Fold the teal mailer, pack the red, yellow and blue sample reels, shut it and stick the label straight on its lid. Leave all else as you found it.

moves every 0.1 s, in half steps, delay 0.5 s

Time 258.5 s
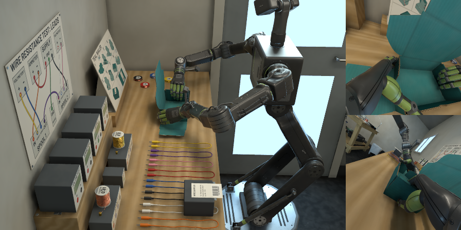C532 R510753714494589456492455411011t515532624i522561626m504555625r487557622l473567609e581708776 L502749668510556582598480502096t529536607i522371609m504372611r488379612l472382591e546693562

Rl500499500
Rl500499500
Rl500499500
Rl500499500
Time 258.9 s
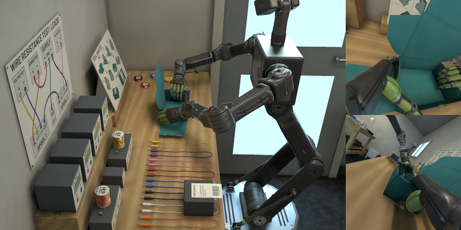C532 R510753714494584447493447416017t515528625i521566627m504554625r487557622l472569609e581711774 L502749668510556583598480502096t529536607i522371609m504372611r488379612l472382591e546693562

Rl500499500
hold
R502540505t501507499i500490499l500499500
R502530505492500497500t500502500i500497500r500499500
R502518505497500497500t500499500i500501500m500501500r500501500l500501500
R503504503503500497500t500497500i499502499m500504500r500503500l500503500
R503494499512500496500t500494500i500503499m500506500r500504500l500505500
R499486496520500497500i500501499m500511500r500511500l500505500
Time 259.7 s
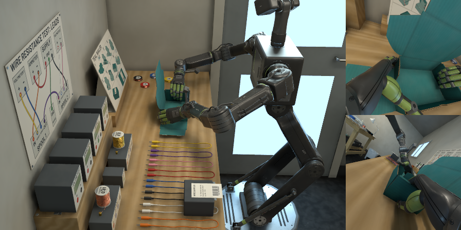C532 R510754714494585447493447416017t515528625i521567627m504554625r487557622l472572609e581711774 L503749668509556582598480502096t529536607i522371609m504372611r488379612l472382591e546693562

R498482493527500497500t501500500i500498499r500509500l500502500 L500526494
R501488492529500496500m500506500r500505500l500497500 L500524494
R498492493529500497500t500503500i500497499l500493500
R499494496517500500500m500501500l500493500
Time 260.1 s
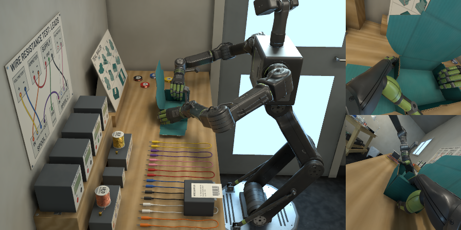C532 R510753714495588452492452413022t514527625i521570627m504557625r487559622l472574609e581710775 L502749668509556582598480503096t529536607i522372609m504372611r488379612l472382591e547693562

Rt500501500
hold
hold
hold
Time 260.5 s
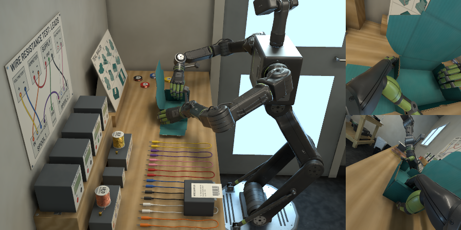C532 R510751714497596471491471405028t515525625i521569626m504567625r487568622l472575609e579704777 L502749668509556582598480503096t529536607i522372609m504372611r488379612l472382591e547693561

hold
R498502499
hold
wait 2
R501472498511500498500e490476505
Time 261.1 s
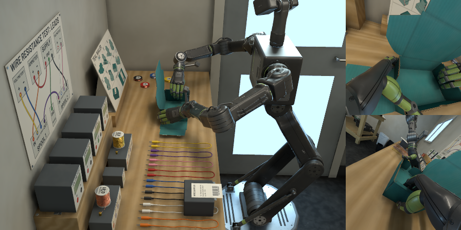C532 R510750714497597476491476403026t515526625i521568625m504567625r487568622l472570609e578703777 L502749668509556582598480503096t529536607i522372609m504372611r488379612l472382591e547693561

R498444499525498496500e481458506
R487428506529498497500
R479430512527500497500
R485456518520500499500
R494486521511500498500
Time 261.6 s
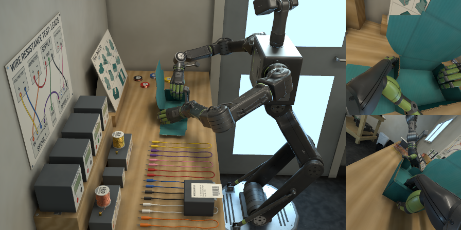C532 R510751714497597476491475404026t515526625i521568625m504567625r487568622l472570609e578703777 L502749668509556582598480503096t529536607i522372609m504372611r488379612l472382591e547693561

R501504515506500500500
R501510504502500501500
hold
hold
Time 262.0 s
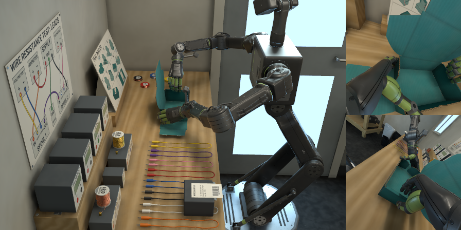C532 R508737716499600494491494401026t515526625i521568625m504567625r487568622l472570609e572694777 L502749668509556582598480503096t529536607i522372609m504372611r488379612l472382591e547693561

hold
hold
R499500497
R499506497
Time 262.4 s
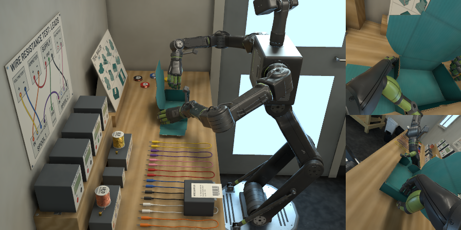C532 R507737720500600500491500400026t515526625i521568625m504567625r487568622l472570609e572693777 L502749668509556582598480503096t529536607i522372609m504372611r488379612l472382591e547693561

R501510498
R500514500
R502518501m500501501
R502524501i499500501
R501528503i499501501m500503502
R501532503
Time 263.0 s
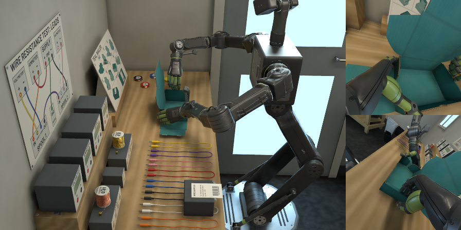C532 R507737719500600500491500400026t515526625i521568625m504567625r487568622l472570609e572693777 L502749668509556582598480503096t529536607i522372609m504372611r488379612l472382591e547693561

R501534504m500505503
Ri500504502 L498526495
Rm500507504
Ri500505502
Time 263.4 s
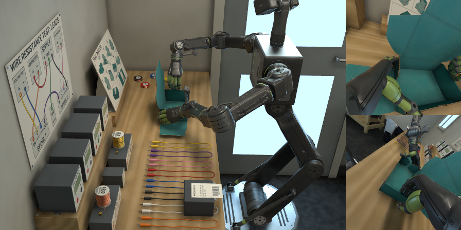C532 R507738719499600498491498400024t515526625i521566624m504565624r487568622l472570609e572694777 L502749668509556582598480503096t529536607i522372609m504372611r488379612l472382591e547693562

Rm499508504
Ri500506502
R502536505m499509505
Ri500507502m500510505
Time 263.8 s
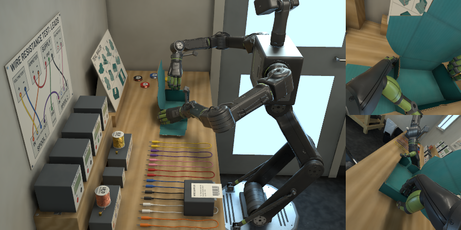C532 R507738718498600498491497400023t515526625i521565625m504564623r487568622l472570609e572694777 L503749668509556582598480502096t529536607i522373610m504373611r488379612l472382591e547693562

R502520505t500488500i499520500m500519504r500510500l500512500
R504492508i499523500m500521504
R506482494i500520499m500523503r500510500
R504486472i501501499m500511499
R505508463i501493500m500497498
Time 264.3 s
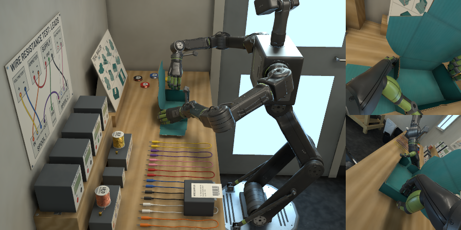C532 R507738719498600497491497400024t515526625i521565625m504565624r487568622l472570609e572694777 L503749668509556582598480503096t529536607i522373610m504373611r488379612l472382591e547693562

R506532466i500492500m500492498 L500524494
R506554477m500493499
R503568486i500498500
R500566494
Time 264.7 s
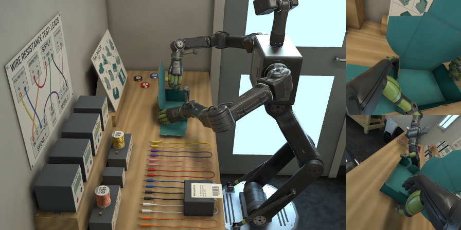C532 R508736718500600499491499400058t515515625i520588625m504587628r487578622l472581609e573693777 L502749668509556582598480503096t529536607i521373610m504373611r488379612l472382591e547693561

R499552497m500499500
R500532500
hold
hold
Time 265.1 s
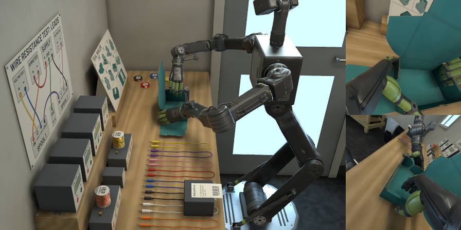C532 R509744712500600500491500400051t515514625i521580625m504581625r487580622l472582609e571697775 L502749668509556582598480503096t529536607i521373610m504373611r488379612l472382591e547693562

hold
hold
R499502497
R498510495
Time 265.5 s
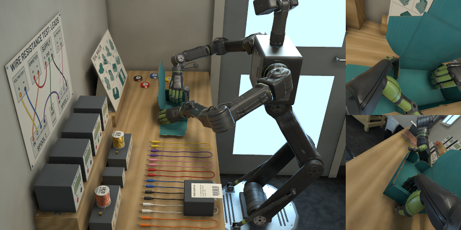C532 R509754712500600500491500400050t515514625i521579625m504580625r487580622l472582609e572701774 L502749668509556582598480503096t529536607i521373610m504373611r488379612l472382591e547693561

R496518492500498500500
R498518495
R499520497
R500524500i499504501m500502501
R499526502m500503501
Ri499506501m500504501
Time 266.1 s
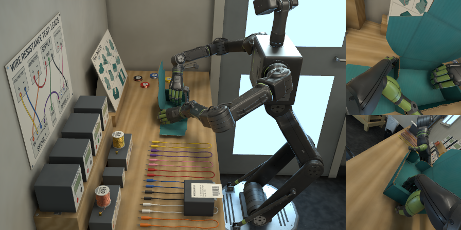C532 R509755711500600500491500400050t515514625i521579625m504579625r487580622l472582609e572702773 L502749668509556582598480503096t529536607i521373610m504373611r488379612l472382591e547693561

R501528503i499507501m500505501 L499526496
hold
Ri499508501m500505501
Rm500505502
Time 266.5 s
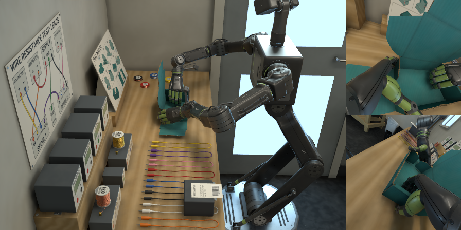C532 R508756710499600498492498400047t515514625i522576625m504577625r487580622l472582609e571703773 L502749668509556582598480503096t529536607i521373610m504373611r488379612l472382591e547693562

Ri498509502m500505502
Ri498510502m500506502 L498522495m500499500
L498510493499500502500t486498501i500500499m500499499r499497498l499499499
R500530500i498511501 L498498493500500500500t486499500i500498498m500498498r499495497l499497497
Ri498512500 L496492492t488500499i500497497m500498497r499491493l498494493
L493488483t491500499m500498498r500493494
R500528500i498512500 L488484455t493500499
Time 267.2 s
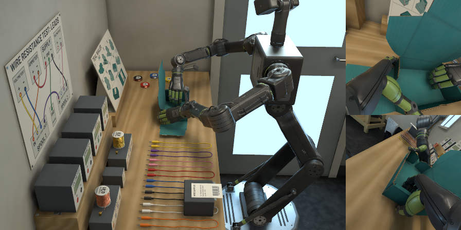C532 R509756710499600497492497400047t515515625i521576625m504578625r487580622l472582609e571703773 L502749668509556582598480503096t529536607i521373610m504373611r488379612l472381591e547693562

R500528500509502499500i498513501 L486480433l499498497
L489474430t499500500e528460453
Rm499505502 L493472436t501500500e526454458
R501528498 L496474441502500501500e523452466
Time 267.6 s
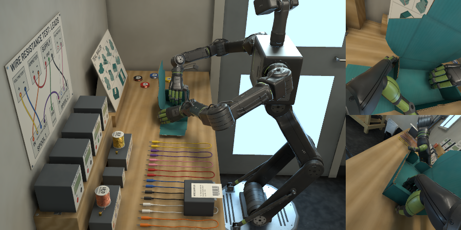C532 R509756711499600496492496400048t515514625i521577625m504579625r487580622l472582609e571703773 L503747668510556582597478503096t520536607i521371608m504371609r487374609l471378587e546691561

Ri499513500 L497476444499502504500t501500500e524454468
L502482454492508512500e521466476
L505488463484514522500e520478480
Ri499514500 L509492469480518525500
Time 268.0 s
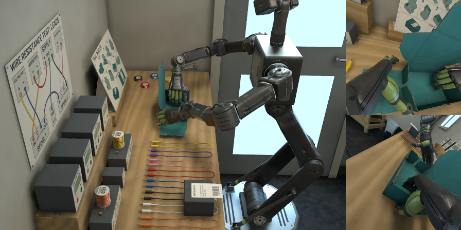C532 R508756711499600497492497400049t515514625i521578625m505580625r487580622l472582609e571703773 L501743656509556582598480503096t513536606i522370607m504370608r488369604l470377586e551685553

Rm498504502 L509494469480518525500
L508494471482518527500
L509494469482516527500
Ri500512500 L511494470480516527500
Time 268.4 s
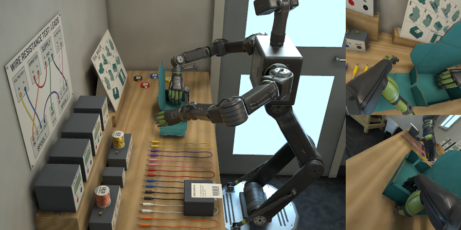C532 R508755711499600497492497400049t515514625i521578626m504580625r487580622l472582609e571703773 L501738646509557581598482502096t515536606i522370607m504370608r488369604l470377586e556676546

L508494473481514523500
L504498484489510513500
Ri501511500
Rm498506502
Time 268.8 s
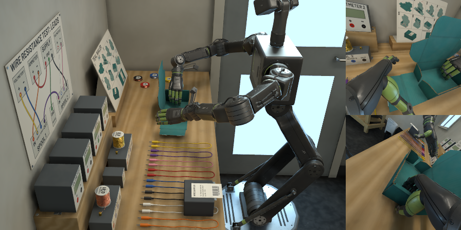C532 R508756711499600497492497400050t515514625i520580625m504579625r487580622l472582609e571703773 L503736638505571570599504489096t515536606i522370607m504370608r488369604l470377586e561672542

Ri501510500
Ri501509500 L498500499
Rm498506502
Ri501507501 L496500499
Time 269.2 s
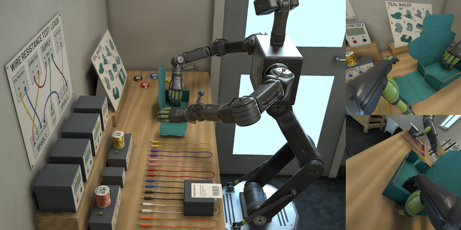C532 R508756710499600497492497400050t515514625i520581625m504579625r487580622l472582609e571703773 L505735632499580560596518478096t515536606i522370607m504370608r488369604l470377586e565671539

L494502500
Ri501506501
Ri500505500
hold
Ri500504500
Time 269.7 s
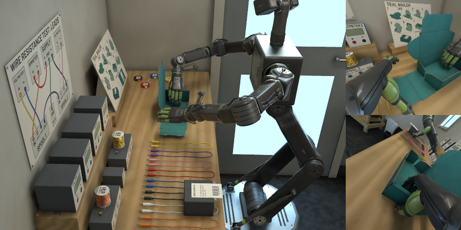C532 R508756710499600497492497400052t515514625i521583625m504579625r487580622l472582609e571703773 L505736632500580560596518477096t515536606i522370607m504370608r488369604l470377586e565670539

Ri500503500 Lt500499501i499501501m500502501
Lt500494506i497507507m499520507r500510506l499500500
Ri499502500 Lt501487512i495512511m500562500r499549510l501521515
Lt500481514i495519513m501575480r501582485l506562514
Rm499506502 Lt499482511i497517510m502558464r502573460l509579484
Ri499501501 Lt501488506i498513506m501527466r503538454l507557457
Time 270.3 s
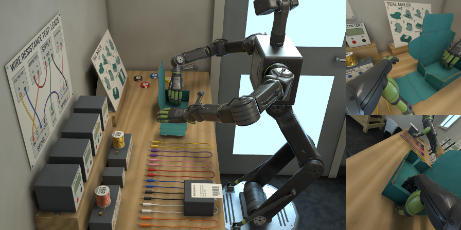C532 R508756710499600496492496400051t515514625i522582625m503579625r487580622l472582609e571703773 L505736632500580560596517478096t515536606i521370607m504370608r488369604l470377586e565670539

Lt500494502r501509475l503521463
Ri499500501m500506503 Li500503501m501503493r501501494l500502483
Lt500499500r500500498l500500496
L498500499r500500498
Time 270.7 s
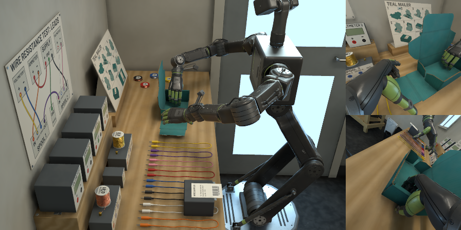C532 R508756710499600497492497400051t515514625i521582625m503579625r487580622l472582609e571703773 L505736632500580560596517478093t515521619i516386620m505441600r488439604l474423605e565670539

Ri499500500m501507502 L496500499499500502500t499500500l501500498
Ri499500500 L491502497497500503500
Ri499499500m501508502 L486502497494500504500
L482502496489500507500e494504504
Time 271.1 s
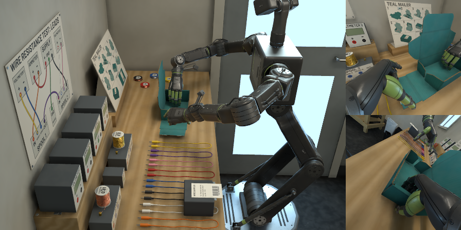C532 R508756710499600496492496400051t515514625i521581626m503579625r487580622l472582609e571703773 L505736632500580560596517478072t515512623i515395624m506456574r490460569l478461562e565670539

L479504494486500510500e494510504
Ri498498500m501509502 L473506492486502510500e492508506
L472508490482502508500t501500500e492510506
L469508487479502512500e489512507
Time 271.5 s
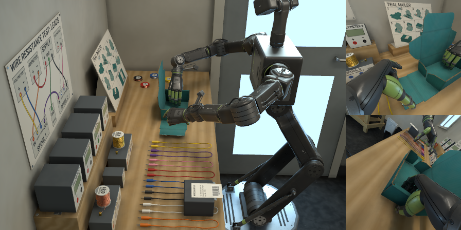C532 R508756710499600497492496400050t515514625i522581625m504578625r487580622l472582609e571703773 L503736631498581559596519477071t514512623i515395624m506457574r490460567l479461560e564671539

R505528504i498497501 L469510487477504511500e490514509
L469510487476504508500e491514507
R504530506i498497501m500509503 L472514484472506507500e491516507
Rm500508502 L474514484470510506500e487516512
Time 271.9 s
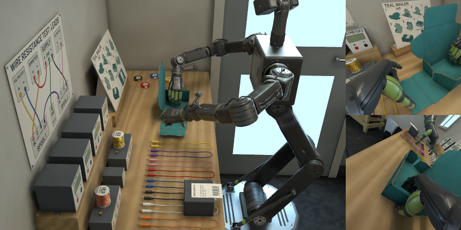C532 R508756710499600497491497400051t515514625i522581625m504579625r487580622l472582609e571703773 L498737629493586550594523474071t514512623i515395624m506457574r490460566l479461560e563672540

Ri498497500 L478516486469512504500e487518512
L481516487470514500500e486520514
L486518486471518498500e490522511
Ri498496500 L491516488472522496500e489522513
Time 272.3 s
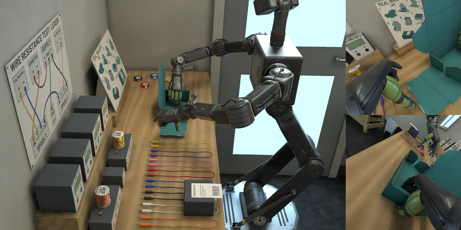C532 R508756710499600496492496400051t515514625i521580626m504580625r487580622l472582609e571703773 L492740625488593534592524468071t515512623i515395624m506457574r490460566l479461560e561674542

L499518491475526493500e488526515
L501516496477530492500e492522512
L506516500480534491500e491524514
Rm500507502 L511510504484536490500e491522514
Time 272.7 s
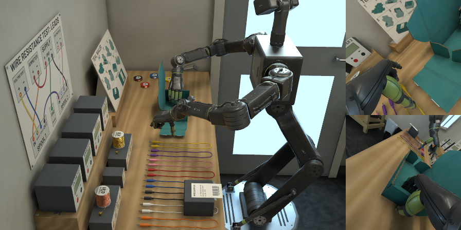C532 R508756710499600496492496400051t515514625i521580626m504580625r487580622l472582609e571703773 L487744621489598514587516454071t515512623i515395624m506457574r490460566l479461560e558678544

Ri499495500 L515510505490538488500e493522513
L517508511493542489500e493524514
L517504512497542490500e496522511
L518500515503542492500e495526513
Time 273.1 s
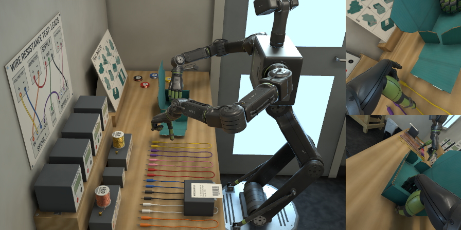C532 R508756710499600496492496400051t515514625i521580626m504580625r487580622l472582609e571703773 L488748619495600497576502436071t515512623i515395624m506457574r490460566l479461560e556683547

L517496517506542494500e496522511
Rt500501499 L517496517508540496500e496520511
L517494519511538498500e499520510
L515492518513534498500e499518510
